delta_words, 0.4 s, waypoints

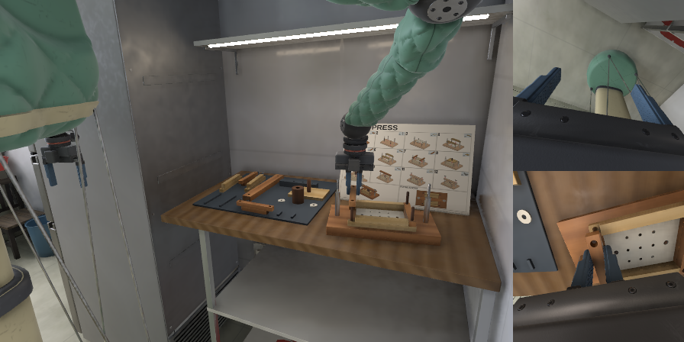R 285 365 961, 0 100 1, 95 0 -31, 17. L -621 300 988, 0 100 0, 96 0 -26, 110. Base. Camera 1265, -2 28 96, 100 5 0

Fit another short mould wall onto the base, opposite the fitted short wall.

R left 2 down 29 tipaway 2 tipright 1 close 17 L right 0
